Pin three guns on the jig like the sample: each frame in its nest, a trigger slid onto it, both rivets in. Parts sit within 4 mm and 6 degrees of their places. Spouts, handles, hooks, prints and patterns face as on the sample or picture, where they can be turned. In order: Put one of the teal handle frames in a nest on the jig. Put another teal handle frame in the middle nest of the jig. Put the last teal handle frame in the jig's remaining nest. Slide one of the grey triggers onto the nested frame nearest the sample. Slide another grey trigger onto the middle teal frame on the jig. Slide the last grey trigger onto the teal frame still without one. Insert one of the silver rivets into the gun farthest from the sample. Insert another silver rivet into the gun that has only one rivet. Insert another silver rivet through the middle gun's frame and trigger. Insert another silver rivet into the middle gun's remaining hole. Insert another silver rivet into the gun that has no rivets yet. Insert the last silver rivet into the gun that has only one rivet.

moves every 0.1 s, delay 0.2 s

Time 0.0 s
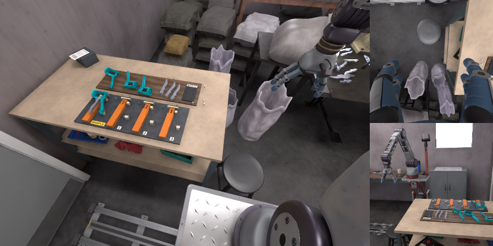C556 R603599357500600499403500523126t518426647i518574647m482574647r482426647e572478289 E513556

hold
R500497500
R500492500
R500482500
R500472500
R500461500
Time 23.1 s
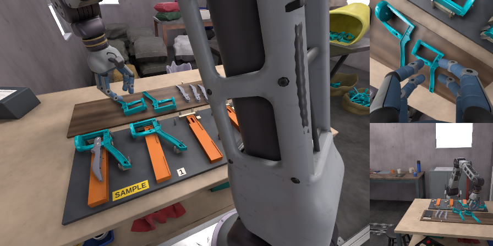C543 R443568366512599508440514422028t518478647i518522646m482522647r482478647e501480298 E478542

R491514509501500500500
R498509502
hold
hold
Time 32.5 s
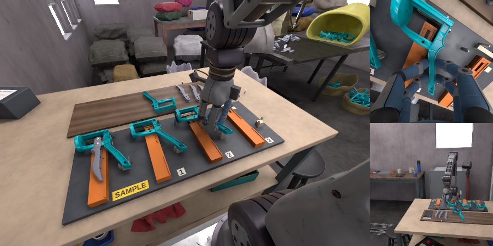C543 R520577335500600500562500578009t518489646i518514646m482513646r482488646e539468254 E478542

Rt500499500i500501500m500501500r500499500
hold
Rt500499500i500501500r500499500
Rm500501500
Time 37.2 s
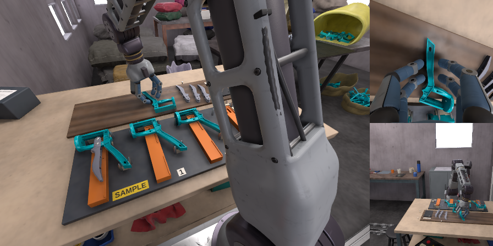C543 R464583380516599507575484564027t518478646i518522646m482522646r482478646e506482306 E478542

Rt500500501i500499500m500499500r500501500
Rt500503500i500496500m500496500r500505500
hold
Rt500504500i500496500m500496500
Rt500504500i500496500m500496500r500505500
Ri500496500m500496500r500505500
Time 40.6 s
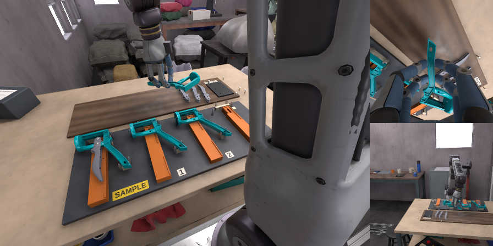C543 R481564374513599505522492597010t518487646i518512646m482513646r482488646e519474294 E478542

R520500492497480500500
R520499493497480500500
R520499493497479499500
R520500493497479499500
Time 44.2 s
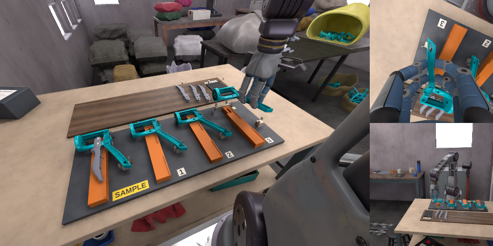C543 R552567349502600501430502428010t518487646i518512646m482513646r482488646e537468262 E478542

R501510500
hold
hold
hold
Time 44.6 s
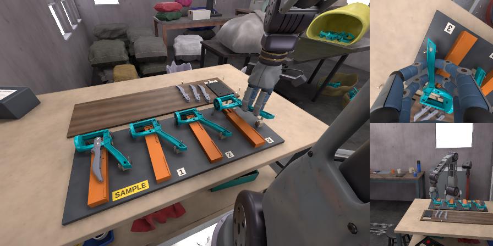C543 R555573348501600501435501424010t518487646i518512646m482513646r482488646e537468264 E478542

R500500500500500501500
hold
hold
R500499500
hold
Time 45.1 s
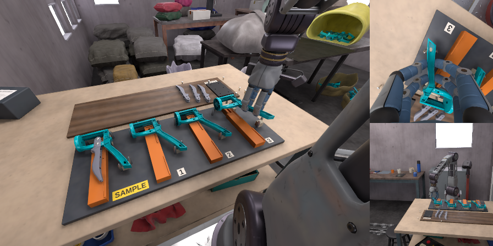C543 R555573348501600501435501424010t518487646i518512646m482513646r482488646e538468264 E478542

hold
R499504501
R498508502
R497511502
R498510501
R499509501
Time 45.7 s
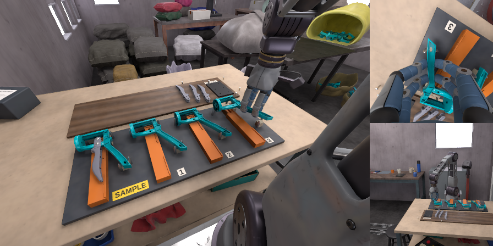C543 R554575348501600501435501424010t518487646i518512646m482513646r482488646e538468265 E478542

R500508501t500509496i500487495m500486494r500514494
R500505500t500503499i500495498m500495498r500505498
Rt500499500i500501500m500501500r500499500
hold
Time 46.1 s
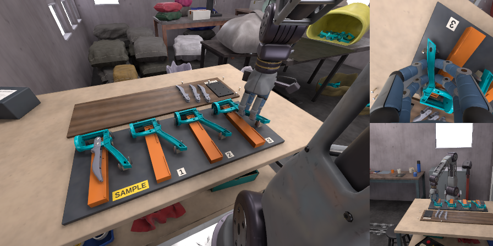C543 R554579349501600500435501424010t518487646i518513646m482513646r482488646e538468268 E478542

Rt500499500r500499500
Rt500499500i500501500m500501500
Rt500497500i500503500m500503500r500497500
hold
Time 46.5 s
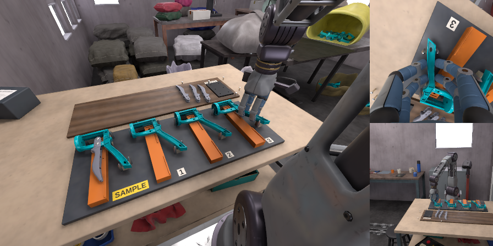C543 R554579349501600501435501424014t518485646i518514646m482515647r482486647e538468268 E478542

hold
Ri500502500m500502500r500497500
Ri500502500
Rt500499500
Rm500501500
hold
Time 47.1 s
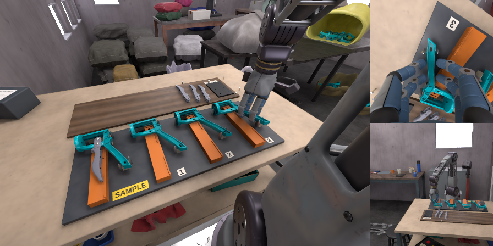C543 R554579349501600501435501424021t518482646i518519647m482518647r482482647e538468268 E478542

hold
R500495500
R499488501
R494479505500501500500
R487475511500502500500t500498501i500502500m500502500r500498500
R477478521500505500500
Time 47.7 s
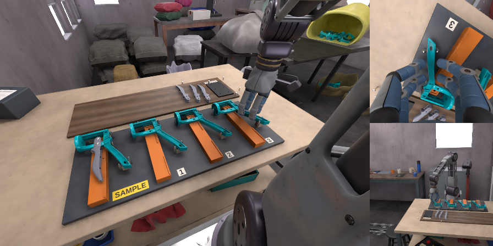C543 R553576349501600501435501424022t518481646i518519647m482519647r482481647e538468267 E478542

R467486529500507500500t500498500r500498500
R461495535500508500500
R458499537500508501500
R457500538500508501500
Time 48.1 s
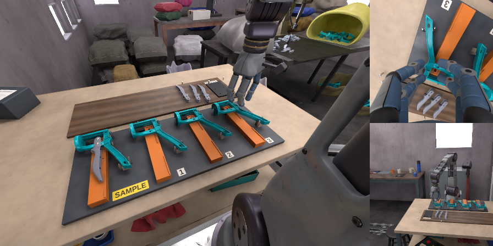C543 R543568358501600501430501429025t518479647i518521647m482521647r482480647e538468269 E478542

R457500538500508501500
R458500537500508501500
R458500538500509501500
R458500538501509501500
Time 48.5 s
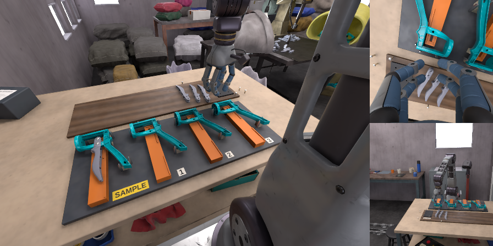C543 R526568373501600500422501437026t518479646i518521647m482521647r482479647e535470283 E478542

R457501538501508501500
R458500537500508501500
R459501536500508501500
R465506532501507501500
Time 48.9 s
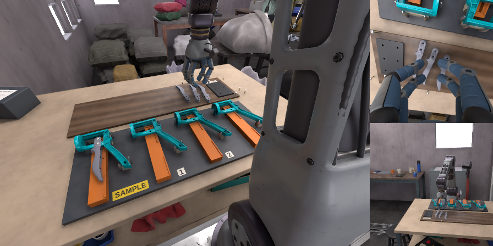C543 R509568388501600500416501446026t518479646i518521647m482521647r482479647e530474299 E478542

R472511525501506500500
R483513515
R492512507
R498508502
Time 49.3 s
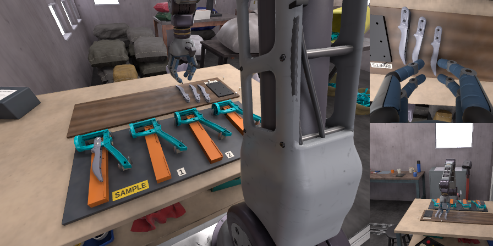C543 R496571400501600500411501455026t518479646i518521647m482521647r482479647e523481312 E478542

R500504500500500501500
hold
hold
hold
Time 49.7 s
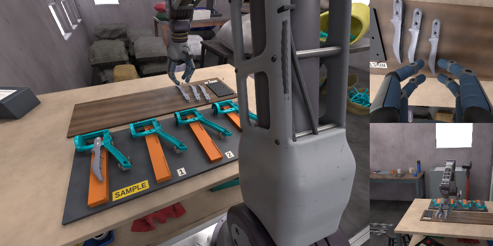C543 R495574401500600500411500455026t518479646i518521647m482521647r482479647e521482314 E478542

R499506499500501500500
R499512499
R498518498
R499519498
R499518499
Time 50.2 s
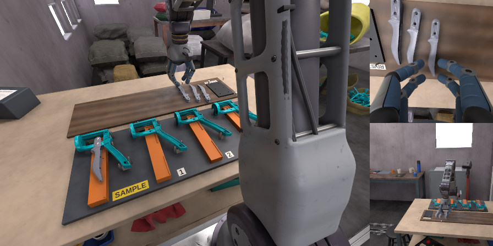C543 R494576400500600500410500456026t518479646i518521647m482521647r482479647e521482315 E478542

R500514500
R500509500
hold
hold
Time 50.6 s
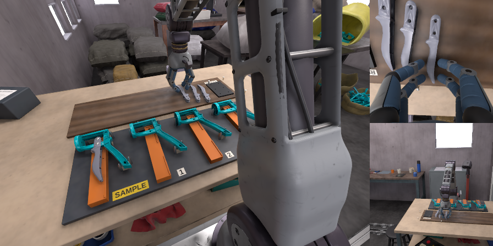C543 R494583400500600500410500456026t518479646i518521647m482521647r482479647e521484316 E478542

Rt500501500i500498500m500498500r500502500
Rt500504500i500495500m500495500r500506500
hold
Rt500504500i500495500m500495500r500506500
Rt500504500i500495500m500495500r500506500
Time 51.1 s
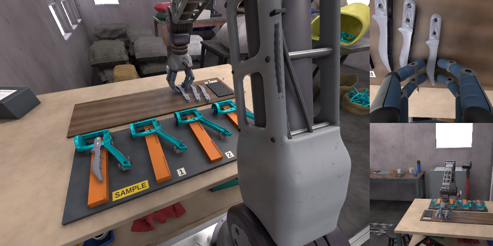C543 R494584400500600500410500456023t518480646i518519647m482519647r482481647e521484317 E478542

Rt500504500i500495500m500495500r500506500
Rt500502500i500499500m500495500r500506500
Ri500496499m500497499r500503499
Rt500505498i500491496m500492496r500508496
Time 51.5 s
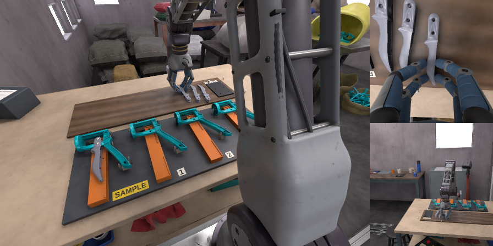C543 R494584400500600500410500456015t518484647i518515647m482514647r482487647e521484317 E478542

Rt500508496i500486494m500487494r500513493
Rt500509496i500486494m500487494r500514493
hold
hold
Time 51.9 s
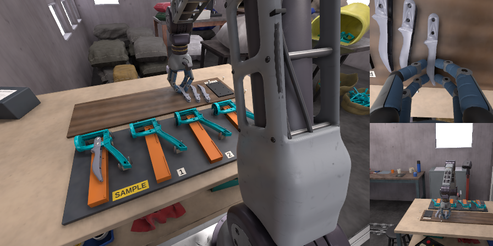C543 R494584400500600500410500456013t518485646i518514646m482513646r482488647e521484317 E478542

R500494500
R500486500500501500500
R499474498500502500500
R499466495500505500500
R499465489500510500500
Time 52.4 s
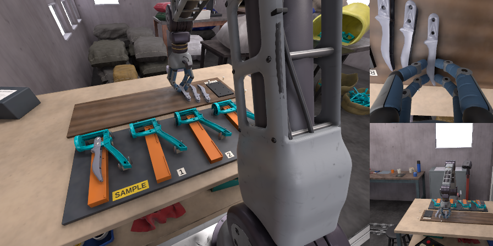C543 R494581400500600500410500456012t518485646i518514646m482513646r482489646e521483316 E478542

R499473483500516500500
R498484478499519500500
R497492477499520500500
R497498478500520500500
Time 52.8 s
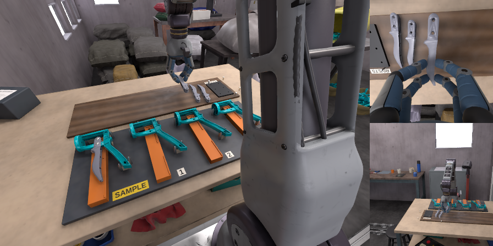C543 R494569396500600500405500468012t518485646i518514646m482513646r482489646e522480309 E478542

R498499478500520500500
R498500478500521500500
R497500477499521500500
R497500477499520500500
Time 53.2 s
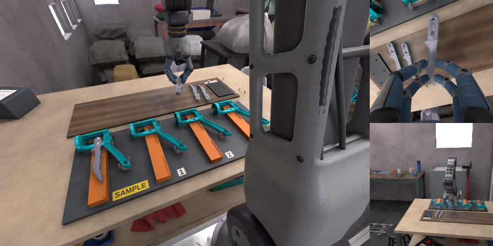C543 R493567387500600500400500496012t518485646i518514646m482513646r482489646e524476302 E478542

R498500478500520500500
R498500478500520501500
R497500478500520501500
R498500478499521500500
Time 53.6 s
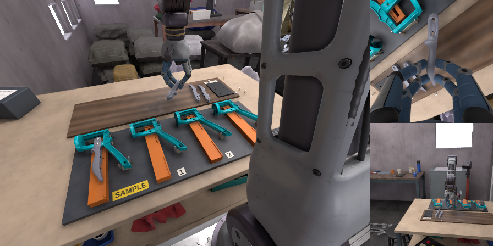C543 R492567378501600500403501524012t518485646i518514646m482513646r482489646e525473295 E478542

R498500477499521500500
R497500477500520500500
R497500477500520500500
R497500478500520500500
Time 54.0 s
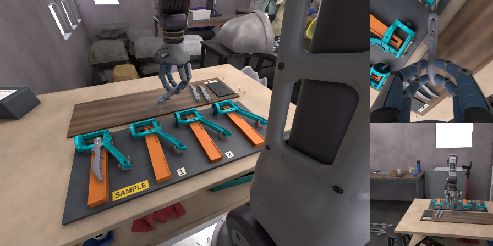C543 R491567369500600499414501551012t518485646i518514646m482513646r482489646e527471288 E478542

R498500478499521500500
R498500478500520500500
R498500478500520500500
R497500478500520500500
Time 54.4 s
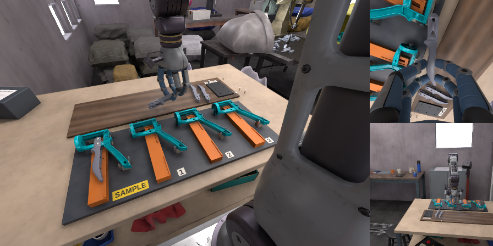C543 R490567360500600500431500573012t518485646i518514646m482513646r482489646e529470281 E478542

R497500478499521501500
R498500477499521501500
R498499477500520500500
R497500478500520500500
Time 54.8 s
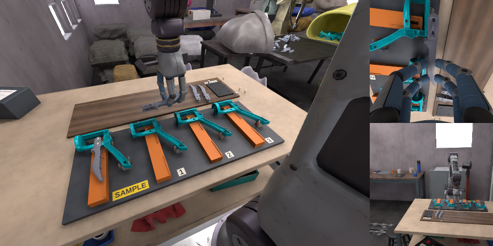C543 R489567351500600499454501589012t518485646i518514646m482513646r482489646e531469274 E478542

R497500478500520500500
R497500478499521500500
R498500477499521500500
R498500478500521500500
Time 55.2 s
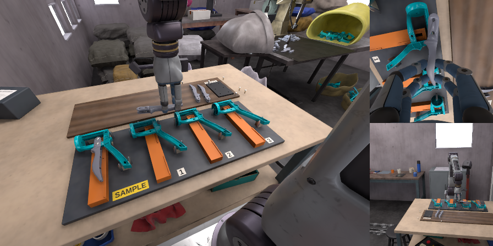C543 R488567342500600500481500598012t518485646i518514646m482513646r482489646e535468268 E478542

R498500478500520500500
R497500478500520500500
R497500477499520500500
R497500478500520500500
